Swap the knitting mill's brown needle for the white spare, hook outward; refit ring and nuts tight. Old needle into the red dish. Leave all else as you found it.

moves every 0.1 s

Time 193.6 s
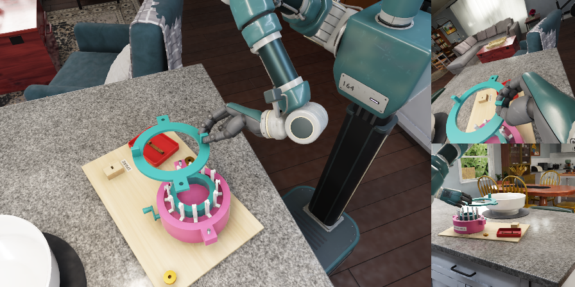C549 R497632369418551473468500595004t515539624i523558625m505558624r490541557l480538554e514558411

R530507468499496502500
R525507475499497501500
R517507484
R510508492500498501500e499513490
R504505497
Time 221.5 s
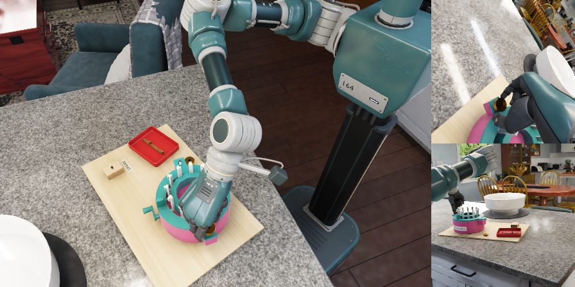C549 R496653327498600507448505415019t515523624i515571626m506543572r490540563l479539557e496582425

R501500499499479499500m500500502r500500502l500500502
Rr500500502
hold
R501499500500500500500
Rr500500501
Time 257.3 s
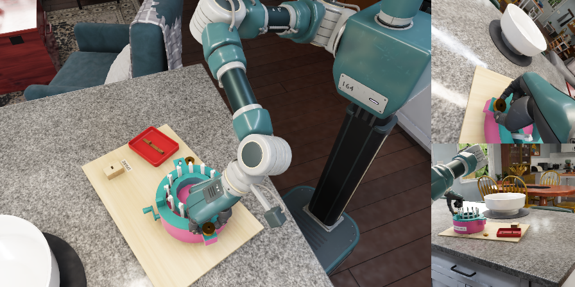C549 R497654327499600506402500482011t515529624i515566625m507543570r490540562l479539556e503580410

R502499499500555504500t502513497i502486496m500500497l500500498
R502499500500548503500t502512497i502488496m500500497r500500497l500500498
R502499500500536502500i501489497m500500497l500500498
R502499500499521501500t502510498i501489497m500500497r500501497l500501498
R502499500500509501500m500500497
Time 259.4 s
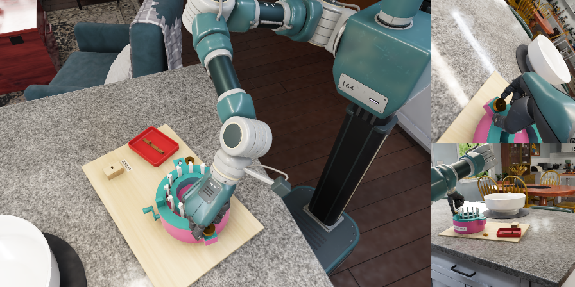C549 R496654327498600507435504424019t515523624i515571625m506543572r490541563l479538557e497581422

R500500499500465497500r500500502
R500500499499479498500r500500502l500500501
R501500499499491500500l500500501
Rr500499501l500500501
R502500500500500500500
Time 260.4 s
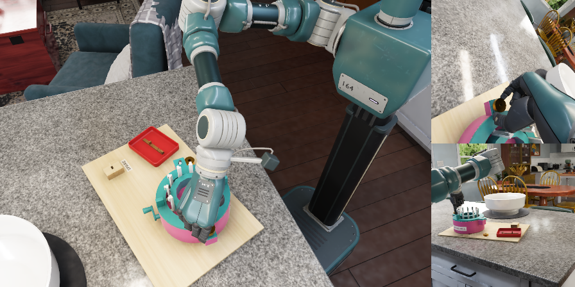C549 R496654327499600506464505407015t515526624i515568625m507543573r490540566l479539560e494585428

R502500500500505500500
R502500500500514501500t500506499i501493499m500500499r500501498l500500499
R502500500500527502500t501511497i502488497m500500497r500500497l500500497
R503500500500539503500t501512497i502487496m500500497
R503499500500548503500t502513497i502486496m500500497r500500497l501500497
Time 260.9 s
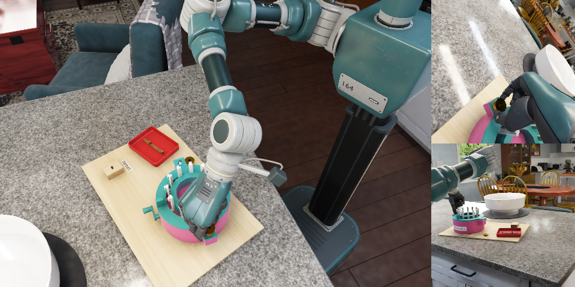C549 R496654327499600506434504425010t515529624i516566625m507543571r491540564l479539557e497582422

R503499500499553503500t502512497i501487496m500500497r500500497e521491458
R502499500499555503500m500500497l500500498
R502499500499555504500m500500497r499500497l500500498
R502499500500555504500
R502499500500548503500m500500497r500501497l500501498
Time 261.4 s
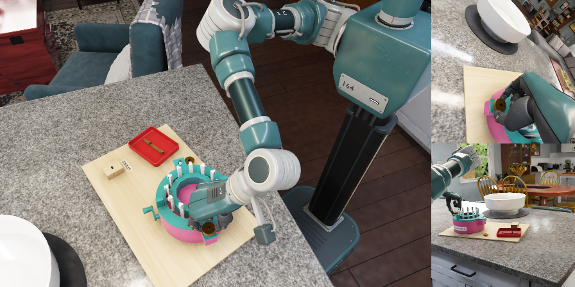C549 R497654327499600506401498510010t515529624i515565625m507543566r490540559l479539554e508581401

R502499499500536502500
R502499500500522502500
Rm500501498r499501499l500501499
hold
R502499500500500500500
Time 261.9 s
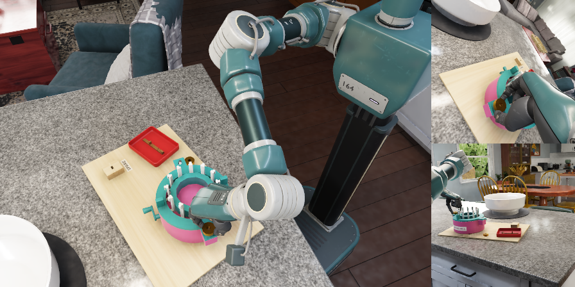C549 R497654327499600507411496545010t515530624i515566625m507544563r490541557l478541552e513585393

Rm500501500r500501499l500501499
Rt501506499i501493499
R501499500500498500500t500499500i500499500m500499500r500499500l500499500
R501499501500495500500i500501500m500499500r500499501l500499501
R501499501500492500500t500498500i500501499
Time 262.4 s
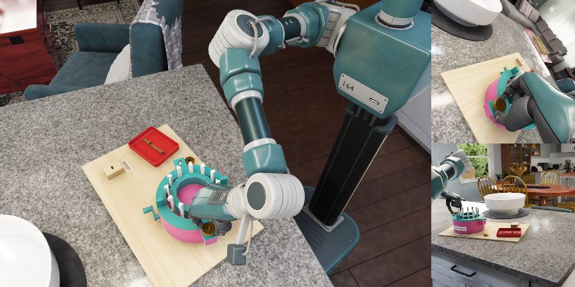C549 R497654327499600506409496542012t515528624i515568626m507544563r490541557l478541552e513584394

R501499501500484500500t500498500i500501500
R501500500501472499500t500498500i500502500
R501500501501461498500t500498500
R501500501501453497500t500497500m500500505r500500502l501500502
R500499501501449497500i500501500m500500506r500499506l501497503
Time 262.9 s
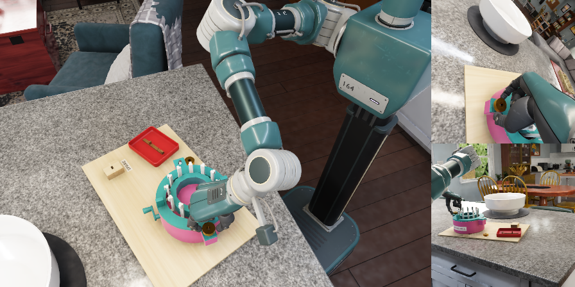C549 R497654327498600507401499489016t515525624i515570625m507544564r490541558l478541553e505580405

R501499501501447497500t500498501m500500506l501498504
R501500500501447496500m499500506r500500503
R501500500501447496500m500500502r500500502
R500500499500454497500t501499500m500500502r500500502l500500502
R501499499499466498500m500500502r500500502
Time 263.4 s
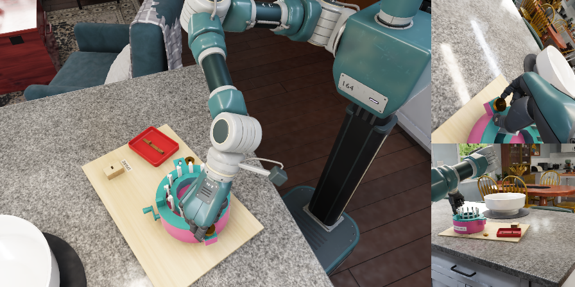C549 R496654327498600507448505415019t515523625i515571625m507543571r490540564l479539557e495583425

R501499499499479499500r500500502
Rm500500502l501500502
hold
R501499500500500500500
hold
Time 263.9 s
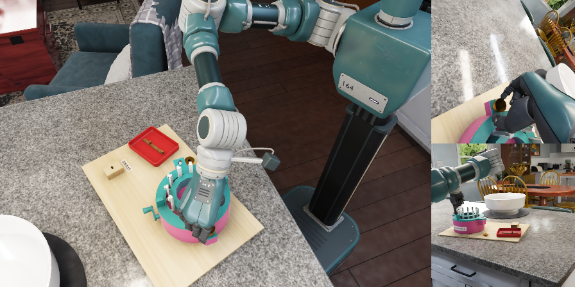C549 R496654327498600506465505407019t515522624i515571625m507543574r490540566l479539560e494585428

hold
R502500500t500505500i500495500e501498498
R502500500500501500500
R502500500500504500500t500501500i500499500
R502500500500508500500t500505499i500495499m500500499r500501499l500500499
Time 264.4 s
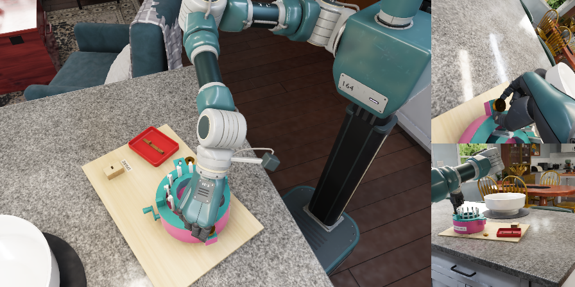C549 R496654327499600506463505407014t515526624i515568626m507543574r490540566l479539560e494584428

R502500500500520501500t500510498i501490498m500500497r500500497l500500498
R503500500500534502500t501514496i502486496r500500497l501500497
R503500500500545503500i502486496m500500497r500500497
R503499500499551503500t502513497i502486496m500500497r500500497l501501497
R502499500499554503500m500500497r500500497
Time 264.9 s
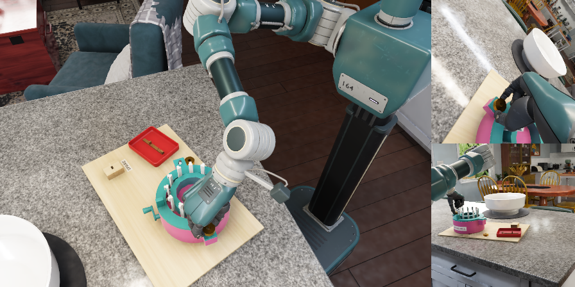C549 R496654327499600506416503446010t515529624i515566625m507543570r490540562l479539556e499580417

R502499500499555504500m500500497r500500497l500500498
R502499500500555504500t502511497i501488497m500500497r500500497l500500498
R502499499500553503500t502509497i501490497m500500497l500500498
R502499499500542503500t502507498i501492498m500500497r500501498l500501498
R502499500500529502500t502505499i501494499m500501498
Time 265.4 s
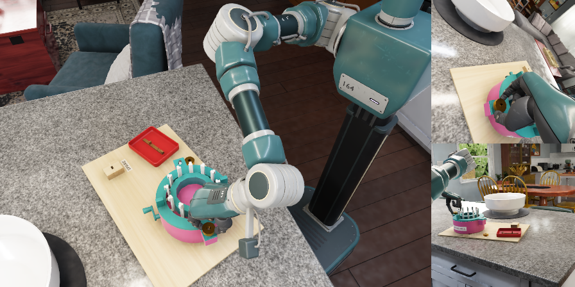C549 R497654327499600506405497532010t514529624i515566625m507543565r490540558l479540553e511584396

R502499500500515501500t502506499i501492498r499502499l500501499
Rt502507499i501491498l500501499
R501499501500501500500t503506499i501492498
Rt503505499i501493498r500501500
Rt501503499i500495499
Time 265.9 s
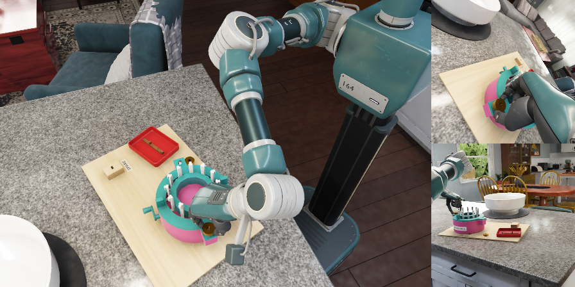C549 R497654327499600507411496545011t515529624i515566626m507544564r490542557l478541551e513585394

R501500500500499500500t500501500i500499500
R501499500500497500500t499500500i500501500r500499500
R501499500500494500500t499499500i500501500
R501500500500489500500t500498500i500502500
R501500501501478499500t500498500i500502500e492490514
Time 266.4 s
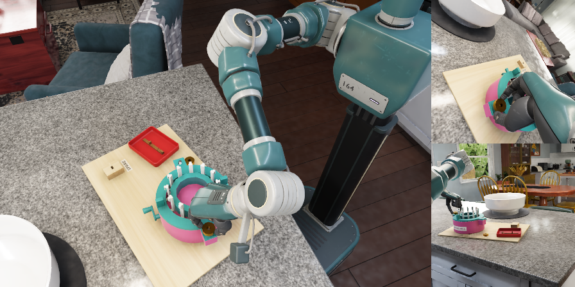C549 R497654327499600506407496537014t514527624i515568626m507544564r490541557l478541551e512584395

R501500501501466498500t500497500i500503500
R501499502501456498500t500497500m500499504r500500503l501498502
R501499501500450497500m500500506r500499504l500498505
R501499501501448497500m500500506l500500504
R501500500501448497500m499500506r500500502l500500503
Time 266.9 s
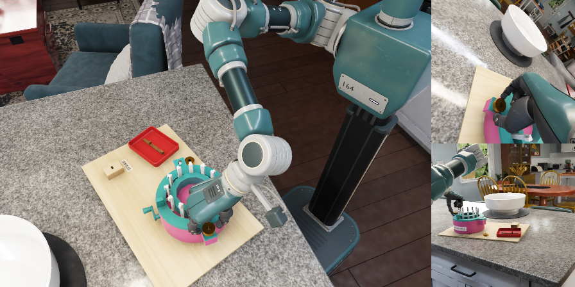C549 R496654327498600507407501462019t514524624i515571626m507544569r490541561l478540555e502579412

R501500500501447497500t501499500m499499504r500500502
R501500500500449496500m500500502r500500502l500500502
R500499499500459497500m500500501r500500502
R500499499500472498500r500500502l500500502
R501500499500486499500r500500502
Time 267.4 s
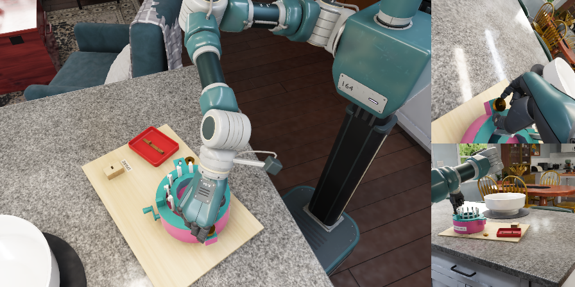C549 R496654327498600507461506408019t515523624i515571626m506543573r490541564l478540558e495584427

Rr500500502
R502500500500499500500m500501501l501500501
hold
hold
R502500500500501500500t500502500i500495499
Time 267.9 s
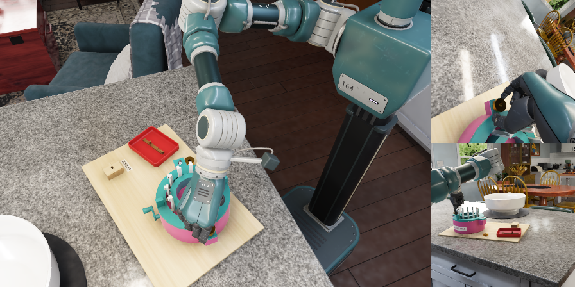C549 R496654327498600507465506406020t515523624i515571626m506544574r490541566l479540559e494585428

R502500500500502500500t500504500i500493499
R502500500500504500500t500504500i500494500
R502499500500509501500t500504500i500499500
R502500500500524502500t500502499i501497499e503501489
R503500500499540502500t501512497i502487496m500500498r500500498l500500499
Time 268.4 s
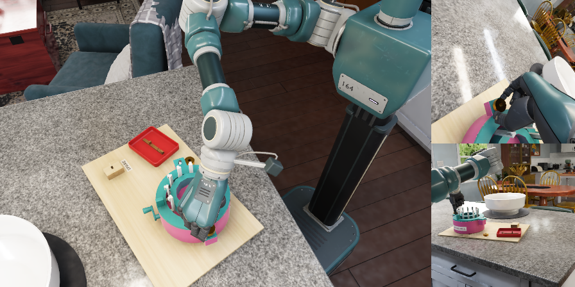C549 R496654327499600507450505414013t515528624i515567625m506544574r490541566l479540559e495584426

R502500500499542502500t502523492i503475491m500500497r500500497l500500497
R502499500499533503500t504530488i505468486m500500497r500500497
R502499500500519502500t504530487m500500497r500500497l501500498
Rt504531487i506468486m500500497r500500497l501501498
Rt504529489i505470487m500500497r500500497l501501498
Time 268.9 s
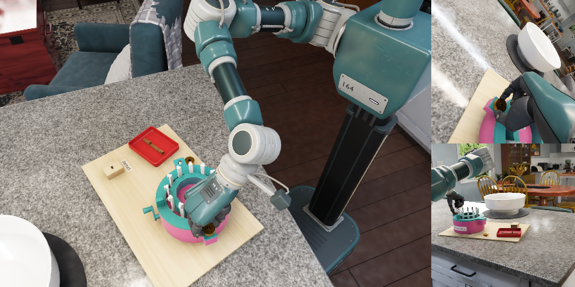C549 R497654327498600506416502446009t515530623i516565625m506544570r490541561l479540556e499583417

Rt503526490i504472488m500500497r500500497l500500498
R502499500500501500500t503521493i503477492m500500497l500500498
R502499500500508501500t503518494i501480493m500500497r500501497l500500498
R502499500500515501500m500500497l500501498
R502499500500520501500t502516495i502482494m500500497
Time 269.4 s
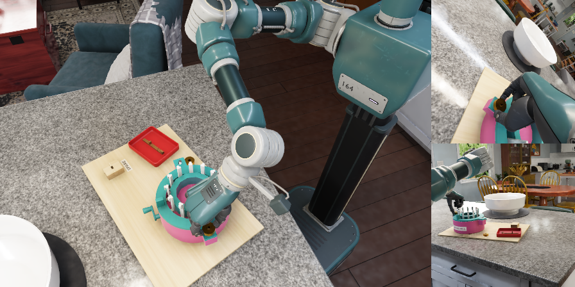C549 R497654327498600507410501456010t515530623i515565625m506544565r490541557l479541552e500582414

R502499500499520501500t502514496i502484495m500501498r499501499l500501499
R502499500500513501500t502513497i503485496l500501499
Rt502512497r500501499
Rt502514496i502484495r500501499
Rt502513496
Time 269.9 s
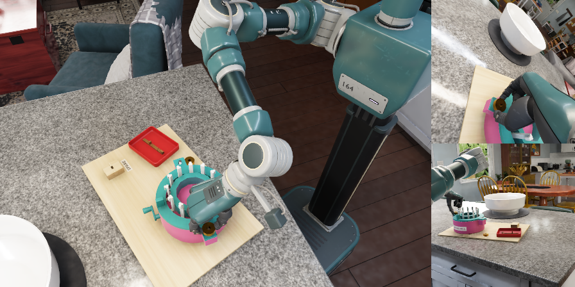C549 R497654327499600507404501473011t516529624i516565625m506545563r490542556l478542551e502582410

R502499500500502500500i501485495
R502499500500508501500
R502499500499515501500
R502499500499520502500t501514496i503483495
R502499500500520502500t501515495i503482494
